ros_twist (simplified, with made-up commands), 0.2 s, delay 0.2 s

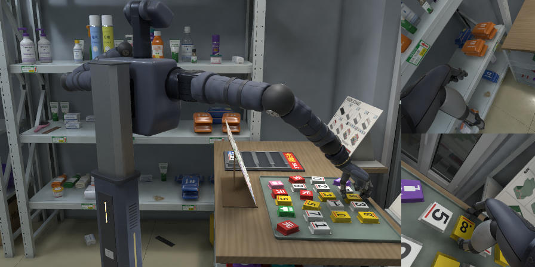R 344 -731 27, 0 0 -100, 52 -85 0, 45, tips 15 16 124, 24 76 126, 6 76 126, -10 40 66, -22 39 59. L 384 325 329, 0 0 -100, -100 0 0, 96, tips 15 12 123, 21 -106 124, 4 -106 125, -12 -107 122, -28 -104 102. Base. Camera -928 -967 571, 79 56 -26, 58 -81 0

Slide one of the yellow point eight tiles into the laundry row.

right_twist: {linear: {x: 0.012, y: 0.016, z: 0.077}, angular: {x: 0.00, y: 0.00, z: 0.08}}
right_gripper: {position: 0.028}
right_thumb: {thumb_x: 0.003, thumb_y: 0.060, thumb_z: -0.020}
right_index: {index_x: -0.002, index_y: -0.036, index_z: -0.010}
right_middle: {middle_x: 0.000, middle_y: -0.030, middle_z: -0.011}
right_ring: {ring_x: 0.000, ring_y: 0.000, ring_z: -0.006}
right_little: {little_x: 0.003, little_y: 0.000, little_z: -0.005}
left_twist: {linear: {x: 0.000, y: 0.000, z: 0.000}, angular: {x: 0.00, y: 0.00, z: 0.00}}
left_gripper: {position: 0.096}
left_thumb: {thumb_x: 0.000, thumb_y: 0.000, thumb_z: 0.000}
left_index: {index_x: 0.000, index_y: 0.000, index_z: 0.000}
left_middle: {middle_x: 0.000, middle_y: 0.000, middle_z: 0.000}
left_ring: {ring_x: 0.000, ring_y: 0.000, ring_z: 0.000}
left_little: {little_x: 0.000, little_y: 0.000, little_z: 0.000}
cmd_vel: {linear: {x: 0.000, y: 0.000}, angular: {z: 0.00}}
